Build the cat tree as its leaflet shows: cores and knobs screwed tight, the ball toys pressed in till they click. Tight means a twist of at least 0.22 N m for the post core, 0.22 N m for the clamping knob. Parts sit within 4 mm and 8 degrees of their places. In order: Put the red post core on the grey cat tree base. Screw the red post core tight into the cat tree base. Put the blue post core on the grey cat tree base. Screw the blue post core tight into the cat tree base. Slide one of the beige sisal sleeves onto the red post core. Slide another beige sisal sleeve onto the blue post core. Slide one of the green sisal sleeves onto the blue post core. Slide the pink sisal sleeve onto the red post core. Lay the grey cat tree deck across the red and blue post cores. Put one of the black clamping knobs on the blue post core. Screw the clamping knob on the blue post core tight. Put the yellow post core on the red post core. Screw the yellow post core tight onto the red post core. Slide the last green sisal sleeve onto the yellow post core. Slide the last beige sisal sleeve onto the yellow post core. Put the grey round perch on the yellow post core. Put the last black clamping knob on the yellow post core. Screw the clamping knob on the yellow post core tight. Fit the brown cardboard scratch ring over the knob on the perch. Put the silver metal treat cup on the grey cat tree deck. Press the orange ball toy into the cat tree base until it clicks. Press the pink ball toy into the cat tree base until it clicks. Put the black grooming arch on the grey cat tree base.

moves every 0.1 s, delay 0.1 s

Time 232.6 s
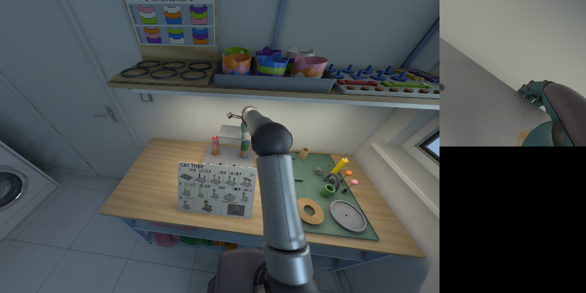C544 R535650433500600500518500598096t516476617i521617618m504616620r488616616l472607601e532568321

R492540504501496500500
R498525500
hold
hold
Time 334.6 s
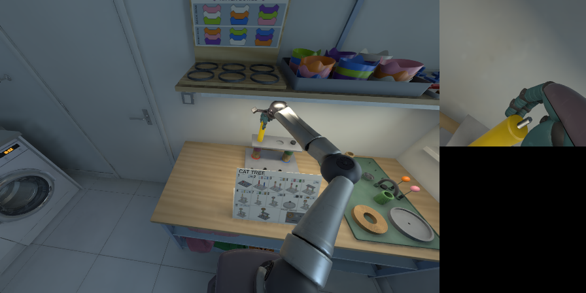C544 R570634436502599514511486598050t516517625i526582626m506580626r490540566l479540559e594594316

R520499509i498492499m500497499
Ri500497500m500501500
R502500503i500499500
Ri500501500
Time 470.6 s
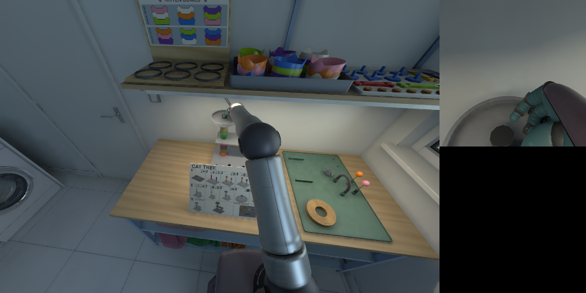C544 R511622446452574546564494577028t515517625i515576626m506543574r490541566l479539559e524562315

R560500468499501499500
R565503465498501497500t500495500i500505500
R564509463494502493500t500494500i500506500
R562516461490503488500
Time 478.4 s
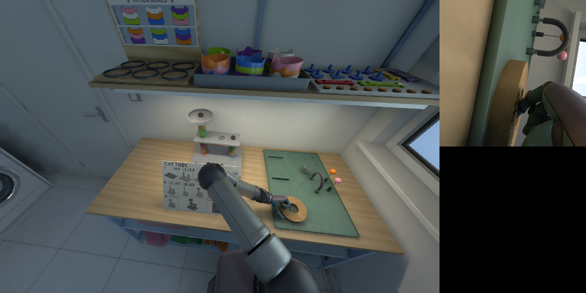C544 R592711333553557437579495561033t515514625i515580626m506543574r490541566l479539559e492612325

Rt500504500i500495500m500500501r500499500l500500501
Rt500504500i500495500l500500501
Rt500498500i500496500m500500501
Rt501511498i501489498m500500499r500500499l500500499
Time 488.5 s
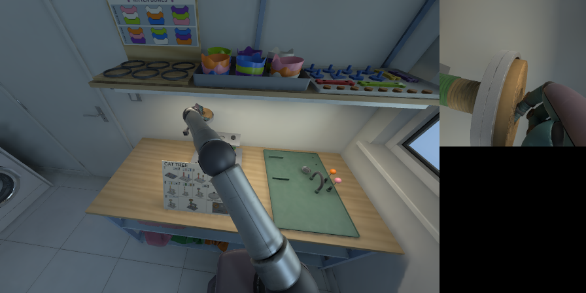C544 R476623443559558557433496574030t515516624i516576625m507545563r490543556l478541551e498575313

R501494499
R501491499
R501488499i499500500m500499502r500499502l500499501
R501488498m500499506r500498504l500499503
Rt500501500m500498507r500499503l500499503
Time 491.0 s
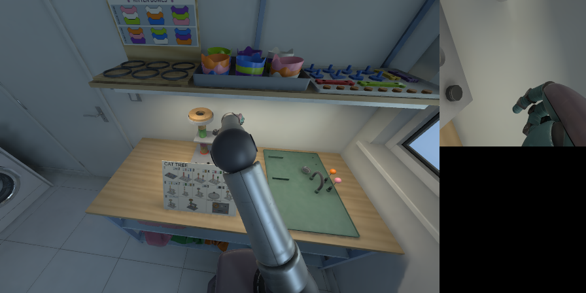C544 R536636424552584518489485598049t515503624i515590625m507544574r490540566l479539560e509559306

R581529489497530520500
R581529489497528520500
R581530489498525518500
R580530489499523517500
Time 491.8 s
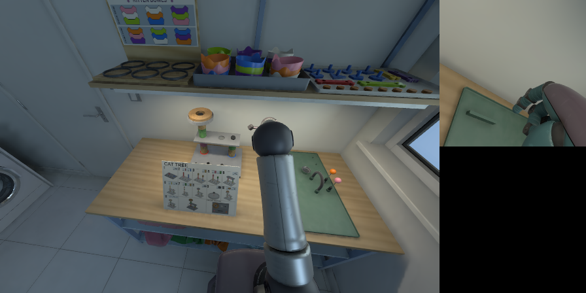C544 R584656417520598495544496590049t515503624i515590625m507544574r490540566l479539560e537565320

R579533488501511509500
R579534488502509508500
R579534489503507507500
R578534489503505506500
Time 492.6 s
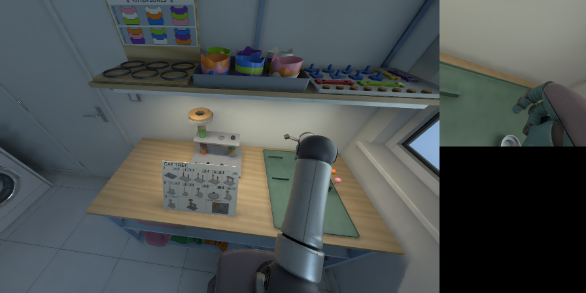C544 R632678411504600496557500582049t515503624i515590625m507544574r490540566l479539560e575583323

R568539489503504504500
R556543491503503503500
R538542493502502502500
R520536496
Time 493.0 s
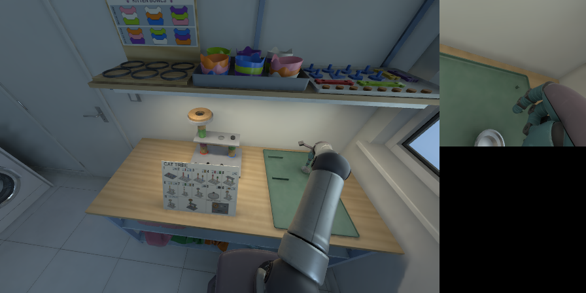C544 R651690409500600499560501580049t515503624i515590625m507544574r490540566l479539560e589599321

R508523498
R502512498
hold
hold
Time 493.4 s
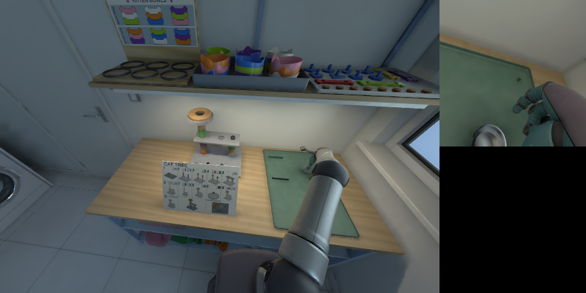C544 R653697408500600500560500580049t515503624i515590625m507544574r490540566l479539560e591605321

hold
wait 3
R497498500
hold
hold
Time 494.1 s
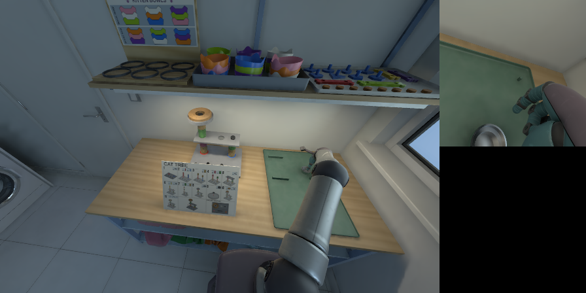C544 R653697408500600500560500580049t515503624i515590625m507544574r490540566l479539560e591604321

hold
R499499499
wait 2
Rm500500501
Rt500497500i502504500m499501509
Rt500492500i505508501m498512533
Rt500487499i506513499m499533546
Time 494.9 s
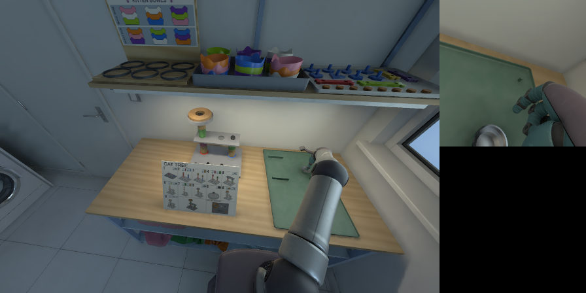C544 R652697408500600500560500580052t515501624i516593625m506544580r490540566l479539560e591604321

Rt500488498i506508499m500554538
Ri504506498m502549518
Ri502503499m501530503
Rt500499500m501513500
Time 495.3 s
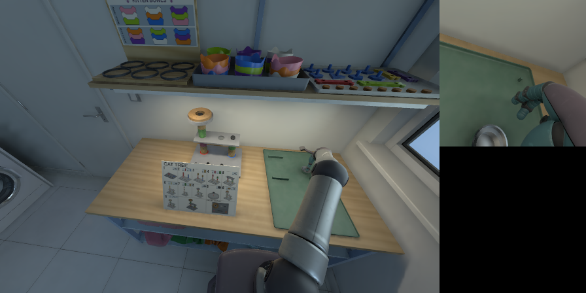C544 R652697408500600500560500580096t515488623i523604624m506598626r490540566l479539560e591604321

hold
Rm500502500
hold
hold
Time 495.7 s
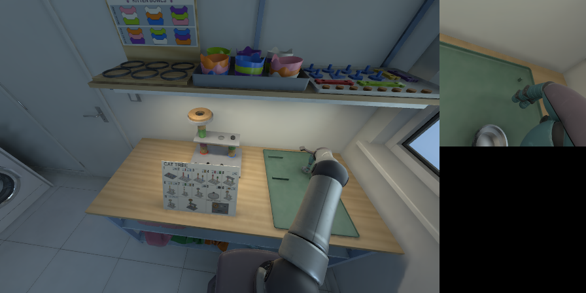C544 R652697408500600500560500580096t515488623i524606624m506606626r490540566l479539560e591604321

R498505498t500510502i500485502m500489500
R497511497t500512502m500488500
R497517496t500513501i500492501m500489500
R497520496500500501500t500503500i500497500
R497521496t500502500m500496500
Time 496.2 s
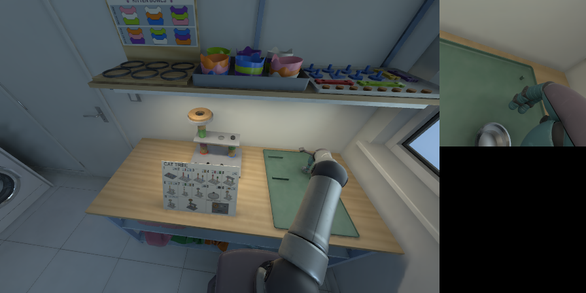C544 R652700408500600500560500580078t515501625i524593626m506594626r490540566l479539560e591606321

R498520497i500501500m500499500
R499518498t500513500i500496500m500494499r500500498l500501498
R499515499t500501500i500500499m500498500r499500500l500501500
R499509499t500513500i500492500m500492499r500500498l500500498
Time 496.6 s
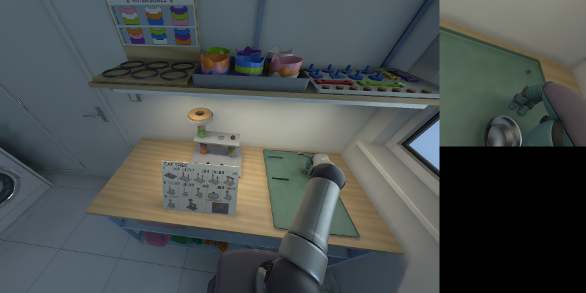C544 R651707407499600500560501580068t515507625i524590626m506589625r490540565l479539559e592611322

R499505499t500496499i500501499m500502500r500500501l500500501
Ri500501500
Rt500500499i500495500m500495500l500500501
Ri500494500m500491500
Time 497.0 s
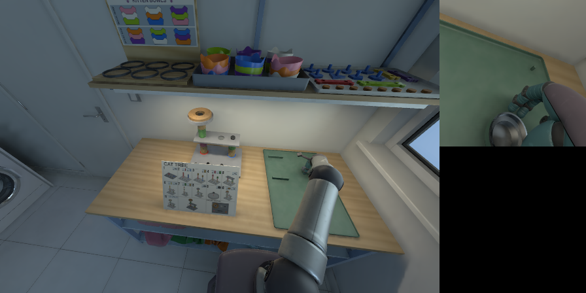C544 R651709407499600500560501580068t515506625i524589625m506589625r490540566l479539559e592612322

Rt500505500m500494500
Rt500506500i500495500m500495500
Ri500495500
Rt500505500i500498500m500498500
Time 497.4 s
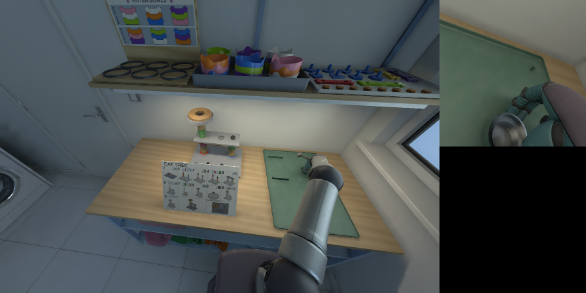C544 R651709407499600500560501580055t515511624i524581625m506581625r490540566l478539559e592612322

Rt501519498i499493499m500492498r500500498l501500498
Rt502531494i499486498m500486496r500500497
Rt503534493i499484498m500484496l501500497
Ri499483498m500483496r500500497
Rt502529494i499484498m500484497r500500497l501500498
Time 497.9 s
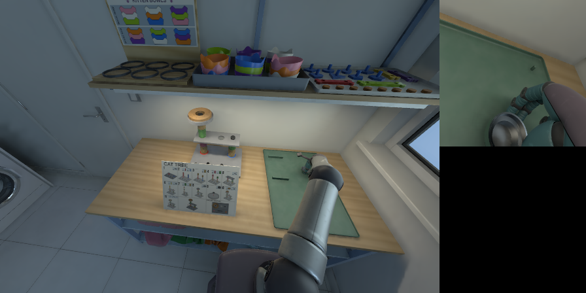C544 R651709407499600500560501580052t515513624i524580625m506580625r490540563l479539557e592612322

Rt502525495i498487498m500487497r500500497l500500498
Rt501520497i498490499m500490498r500500497l500500498
Rt501516498i499492499m500492498l500500498
Rt501514499i499493500m500493499r500501497l500501498
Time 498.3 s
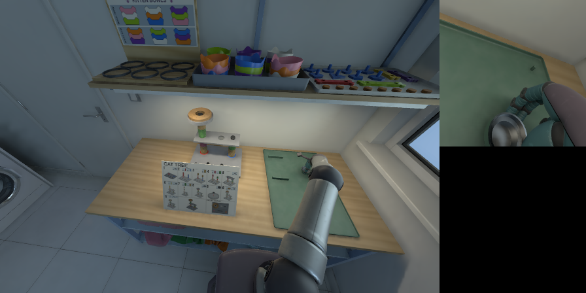C544 R651709407499600500560501580053t515513624i524580625m506580625r490540559l479539554e592612322

R499497499t501512499i499494500m500494499l500501498
R499488499
R499476499t501514498i499493499m500493498r499501499l500501499
R499458499t501516498i499492499m500492498l500501499
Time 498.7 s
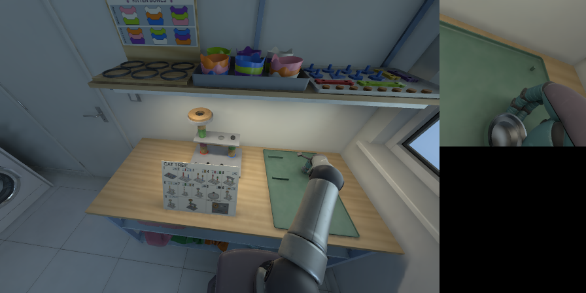C544 R651706407499600500560501580053t515512625i524580626m506580625r490541557l478541552e592610321

R497443499t502517498m500491498r500501499
R493430499t502520497i499491499m500491498r500501499l500501499
R486423499500499500500
R476423499500497500500r500501499
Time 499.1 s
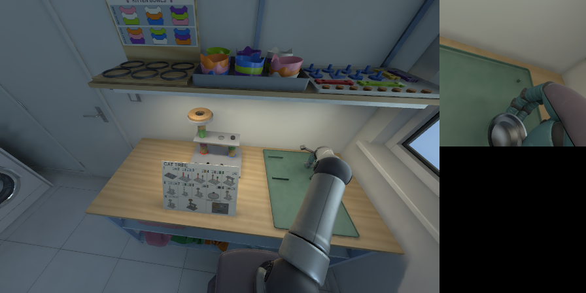C544 R650687407499600500560500580053t515512624i524580626m506580625r490542556l478542551e589595320

R465426500500495500500
R452435501500493500500t501518498
R440444502500492500500
R431457502500490500500
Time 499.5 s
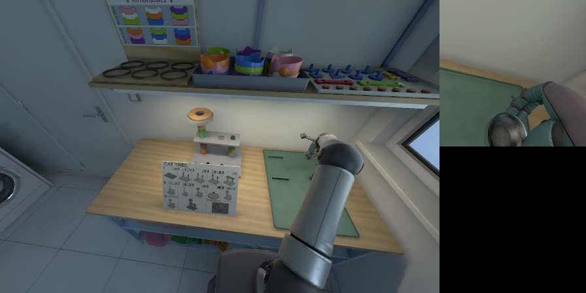C544 R637666408500600500555500583053t515512624i524580626m506580625r490543556l478542551e581577316

R425468502500489500500
R421479502499489500500
R419486503499489500500
R418491505500489500500
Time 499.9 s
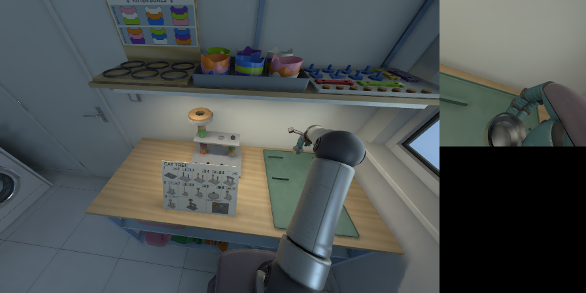C544 R614658409500600500545500589053t515512624i524580626m506580625r490543556l478542551e570565313

R418493507500488500500
R418494509500488500500
R419494512500488500500
R419495516500489501500
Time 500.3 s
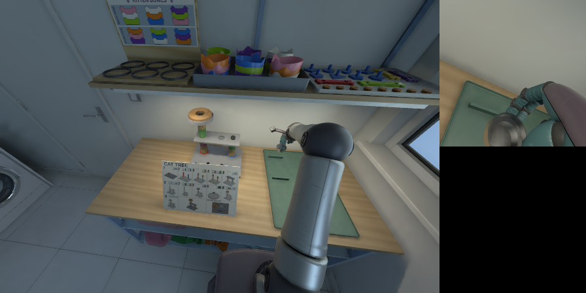C544 R588656412500600500534500594053t515512624i524580626m506580625r490543556l478542551e559560312

R420495519500489501500
R421495522500489501500
R422495524500488500500
R423495527500489500500
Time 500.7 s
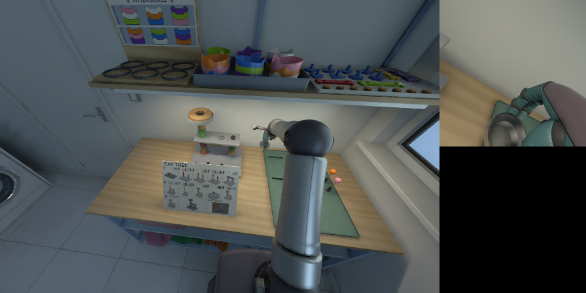C544 R564655419500600500522500598053t515512624i524580626m506580625r490543556l478542551e549560315

R424495530500489500500
R425494533500489500500
R426495535500489500500
R427494536501489501500
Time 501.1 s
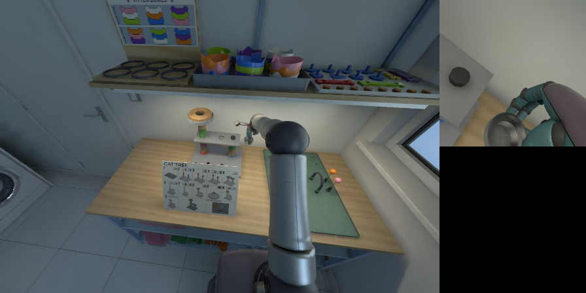C544 R540654429500600499510501599053t515512624i524580626m506580625r490543556l478542551e540566320

R427494536501489501500
R428494536501489501500
R429496536501489500500
R435505533500490500500
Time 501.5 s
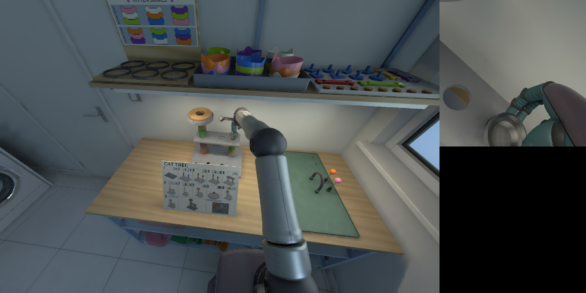C544 R518652441500600500498500600053t515512624i524580626m506580625r490543556l478542551e532578328

R445514528500492500500
R463522518
R480523510501497501500
R492517503
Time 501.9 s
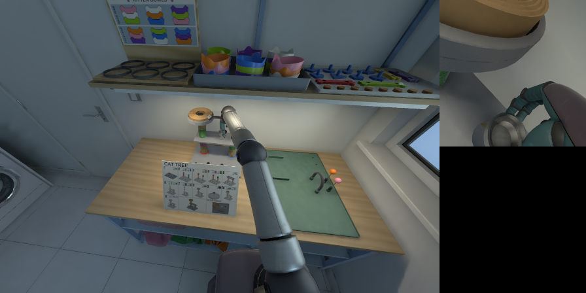C544 R503658449500600499491501600053t515512624i524580626m506580625r490543556l478542551e526597335

R498509500
hold
hold
Rt501517498i499492499m500492499
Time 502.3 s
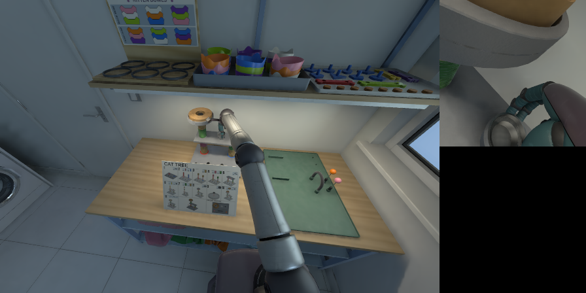C544 R502661449500600500490500600053t515512624i524580626m506580625r490543556l478542551e526598335

hold
hold
hold
R502498498
R503498497
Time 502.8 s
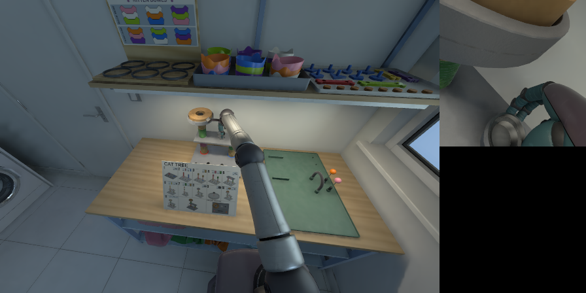C544 R503661449499600500490500600053t515512624i524580626m506580626r490543556l478542551e526598335

R503498497500500499500
Rt500516498
R502499498
hold
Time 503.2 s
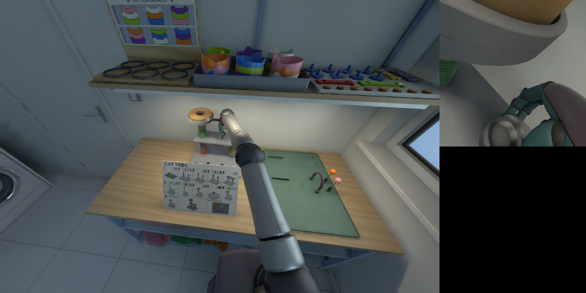C544 R503660449500600500490500600053t515512624i524580626m506580626r490543556l478542551e526598335

hold
R501503497
R501506496
R501509496
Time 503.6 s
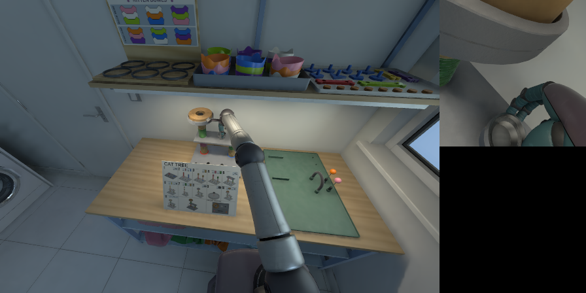C544 R503661449500600500491501600053t515512624i524580626m506580626r490543556l478542551e526598335

R501508498501500500500
R501506498
hold
hold
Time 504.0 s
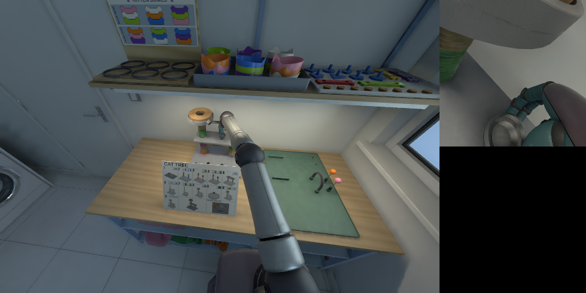C544 R503664449501600500491500600053t515512624i524580626m506580626r490543556l478542551e526597335

hold
R501502498t502516498
R501505498
R501507498
R501508498t501512499i500494499m500494499
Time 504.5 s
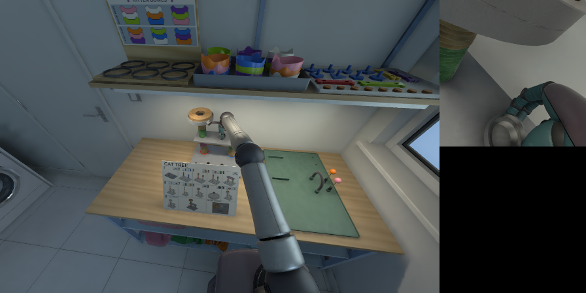C544 R503665449501600500490500600053t515512624i524580626m506580626r490543556l478542551e525598335

Rt500504500i500498500m500498500
Rt500499500i500501500m500501500
R501500499t500497500i500503500m500503500
Rt500496500i500505500m500505500
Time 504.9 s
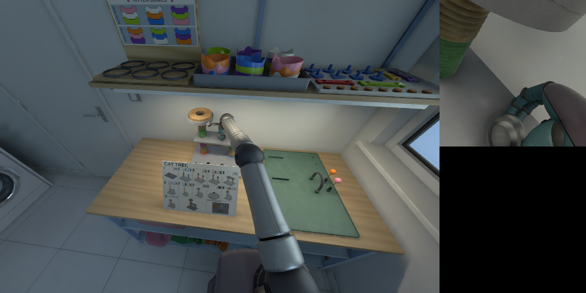C544 R503667449501600500491500600056t515510625i524581626m506581626r490543556l478542551e525598335

Rt500493500i500508500m500509500r500498504l500498503
Rt500496500i500505500m500509500r500499503l500499503
Rm500508500r500498507l501498506
Rm500505499r500499504l501499503
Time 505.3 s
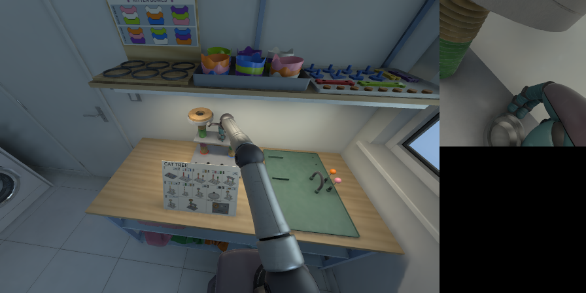C544 R503667449501600500491500600069t515505625i524588626m506589625r490541559l478541553e525599335

hold
Rm500501500r500500502l500500502
Rt500501500r500500504l500499504
Rt500507500i499497500m500496500r500500502l501500502
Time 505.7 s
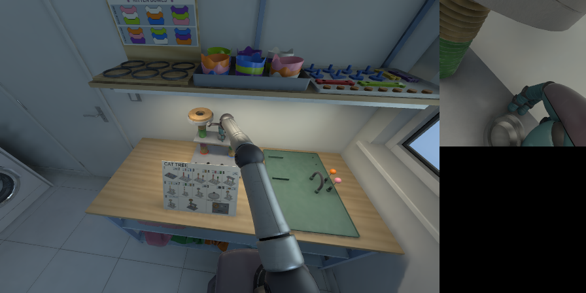C544 R503667449501600500491500600071t515505625i524588625m506593625r490540563l478540557e525599335

Rt500513500i499494500m500493500r500501498l501500498
Rt500516499i499493500m500491500r500500497
Rt500495500i500503500m500499501r500500502l500500502
Rt500490500i501505500m500502500r500500502l500500502
